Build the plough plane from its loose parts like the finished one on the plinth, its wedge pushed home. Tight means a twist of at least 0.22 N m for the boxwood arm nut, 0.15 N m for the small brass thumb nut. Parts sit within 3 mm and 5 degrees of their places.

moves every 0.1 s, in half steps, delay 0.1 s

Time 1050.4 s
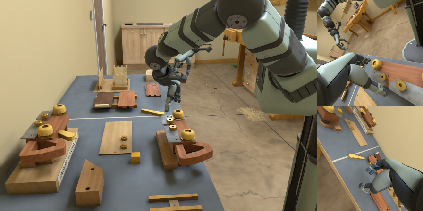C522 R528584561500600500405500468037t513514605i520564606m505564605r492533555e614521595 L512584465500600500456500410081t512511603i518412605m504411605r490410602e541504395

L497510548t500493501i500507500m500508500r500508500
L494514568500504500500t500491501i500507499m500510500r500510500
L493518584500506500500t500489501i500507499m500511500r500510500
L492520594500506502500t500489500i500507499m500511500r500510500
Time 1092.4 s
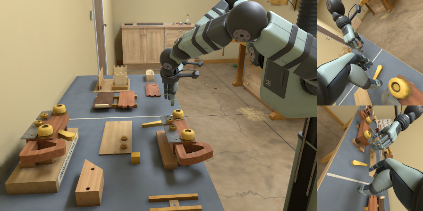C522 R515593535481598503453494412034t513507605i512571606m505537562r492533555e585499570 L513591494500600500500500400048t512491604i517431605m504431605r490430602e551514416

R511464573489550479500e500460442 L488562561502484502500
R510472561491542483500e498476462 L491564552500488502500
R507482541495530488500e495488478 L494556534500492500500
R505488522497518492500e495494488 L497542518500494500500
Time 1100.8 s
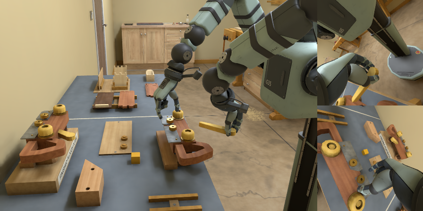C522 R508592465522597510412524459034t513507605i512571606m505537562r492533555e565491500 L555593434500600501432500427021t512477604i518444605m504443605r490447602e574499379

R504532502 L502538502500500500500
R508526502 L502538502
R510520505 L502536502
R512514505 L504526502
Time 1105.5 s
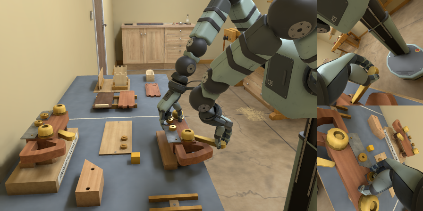C522 R511602465521597511411524460033t512509605i512571606m505537563r492533555e558496500 L549606437502600501430503429019t514475604i519443605m503444605r490448602e562508386

Rt502510500 L477498509
Rm500501503 L477498509
L477500509
L481500509
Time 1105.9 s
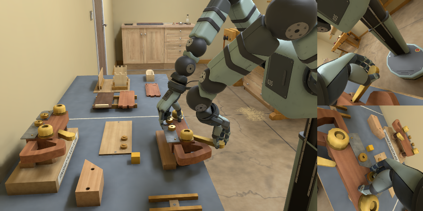C522 R511602466521597511411524461032t512509605i512571606m506537563r492533555e558496500 L547606438503600501430503429019t515475604i521442605m503445604r490448602e561508386

Rt502509500
Rt502508499m499500502 L486498507
hold
Lt499463480i496529487
Rt502508500 L484498507
Rt502508500m500500502 L481498509
L479498511
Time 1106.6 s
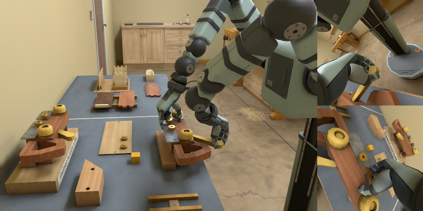C522 R510602466521597510411524461033t513508604i512571606m505537563r492533555e558496500 L547606438503600501430503429019t515475604i520442605m502445604r490448602e561508387

L477498511
L475498510500500502500
Rt502508500m499500502 L477500511
Rt502507500 L481500509
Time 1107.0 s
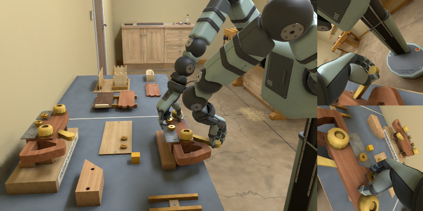C522 R510602466521597511411524461033t513508604i512571606m506537562r492533555e558496500 L545606439503600501429503429019t515475604i520442605m502445605r490448602e560509388

L486498507
L486498507502498504500t498463480
hold
hold
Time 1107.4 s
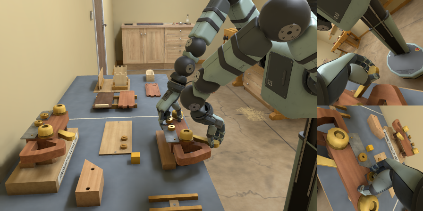C522 R510602466521597511411524461033t513508604i512571606m505536562r492533555e558496500 L544606439503600501429503429019t515475604i520442605m502445605r490448602e559509388

Rt501507501m500500502 L485498509
L483498511
L479498513
Rm500500501 L477498513
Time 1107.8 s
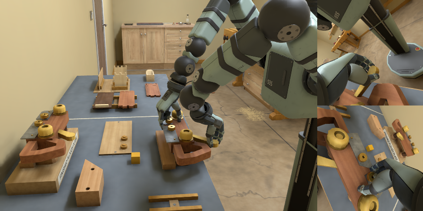C522 R510602466522597511411524461033t513508605i512571606m505536563r492533555e558496500 L543606439503600501429503429019t514475604i519442605m502444605r490448602e559509388

L477498513500500504500
Rt501506500 L481498513
hold
hold
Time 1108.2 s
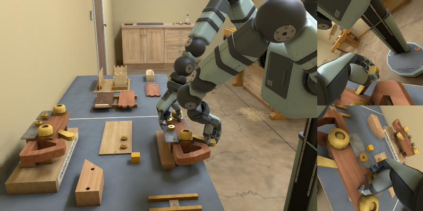C522 R510602465522597511411524461033t512508605i512571606m505536562r492533555e558496500 L541606441503600501429502430019t514475604i519442605m502445605r490448602e558510390

Rt502506500 Lt497463480i498530486m502514494
hold
L486498507502500502500
Rt502505500 L483498509
L481498511
L479498513
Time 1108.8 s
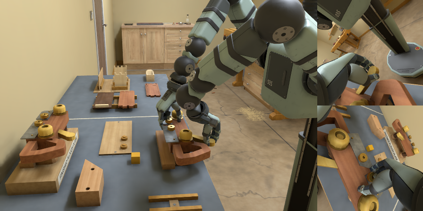C522 R510602465522597511411524461033t512508605i512571606m505536562r492533555e558496500 L541606441503600501429503430019t514475604i518442605m503444605r490448602e558510390

L479498513
Rt502505500 L479498513
Rm500501502 L481498513
hold
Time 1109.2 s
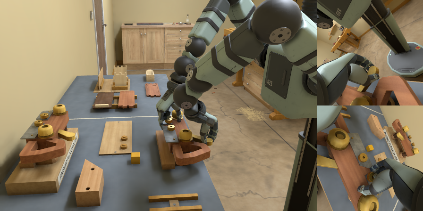C522 R510602465522597511411524461033t512508605i512571606m505536562r492533555e558496500 L539606442503600501429503430019t514475604i518442605m503444605r490448602e557511391

hold
Rt503504500 L488498507
Rm500500502
Lt496463480i499530487r500504499
Rt503504500 L485498509
L483498511
L481498513
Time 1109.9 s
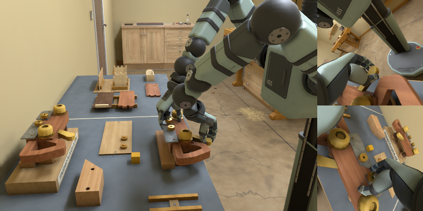C522 R510602465521597511411524460033t512508604i512571606m505537562r492533555e558496500 L539606442503600501429503430019t513475604i519442605m503444605r490448602e556511392

L479498515
L479498515502502504500
Rm500500503 L481498515i497530486r501505499
hold
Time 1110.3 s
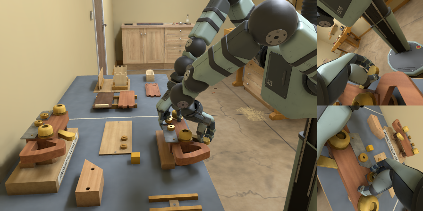C522 R510602466521597511411524460033t512508604i512571606m506537562r492533555e558496500 L537606443503600501429503430019t512475604i520442606m503444605r490448602e556512393

hold
Rt503504501m499500503 L487498509
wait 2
L485498509
L483498511
L483498513t499463480i498531485m501514494r500505498
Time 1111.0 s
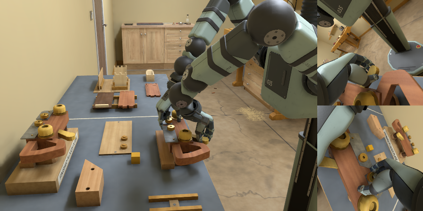C522 R510602466521597511411524461033t513508605i512571606m505536562r492533555e558496500 L536606444503600501428503430019t512475604i520442606m504444605r490449602e555512393

L483498513
hold
Rt503503501
Li500530486
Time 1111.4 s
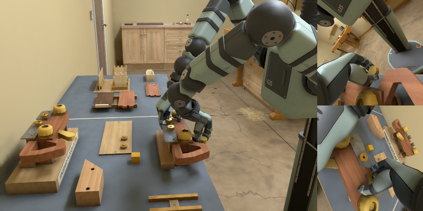C522 R510602466521597511411524461033t513508605i512571606m505536562r492533555e558496500 L535606445503600501428503430020t512475604i518442605m504444605r490449602e555512394

Rm500500502
Rt503502500
L486498507500500502500
L488498507
Li502530487m500513494
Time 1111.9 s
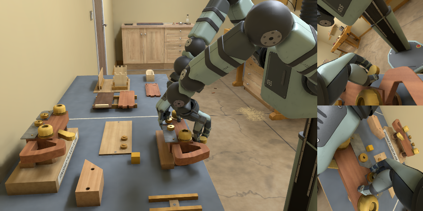C522 R510602465522597511411524460033t512508605i512571606m505536562r492533555e558496500 L535606445503600501428503431020t512475604i515441605m504445605r490450602e555513394

Rm500501502
Rt504502500
L490498505
Ri501499499m500501502 Lt498466483i500527489m500511496r500503499
L496498502t496470486i500525490m501509496r500502500
L500498498t495474489i499523492m501508497
Ri500501500 L506498496t494476490i499522492m500507497
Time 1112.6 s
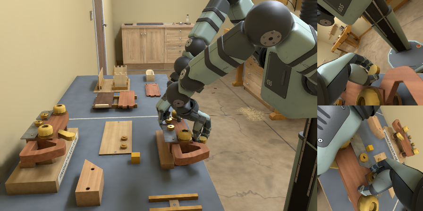C522 R510602465521597510411524460033t512508604i513570605m505537562r492533555e558496500 L534606446502600501428503430020t513475604i518441606m504445604r490450602e555513394

L508498495t494478491i500520494m500506498
L508500495500502500500t495478492r500501500
Ri500501501 Lt496479493
Lt497479493i501518494
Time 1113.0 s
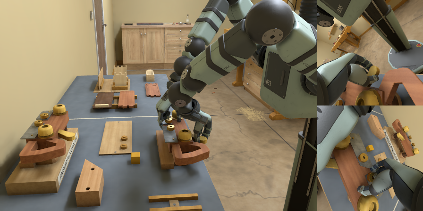C522 R510602465522597510412524460033t513507604i513571605m505536561r492533555e559496500 L535606445501600502428502430021t510477604i516442606m504445605r490450602e555512393

Lm501505498
Rt503501501i500502500m500501504 Lt498484495i501513496m500504499r501500500
R512522503t503497501i501506500 Lt499494499i500504499m500501500r501500500
R512518503t503494501i501508500 Lt500501500i499500500m500499500r500499500
R512514503t503493501i501508500m499501504 L502500496500500500500i500499500
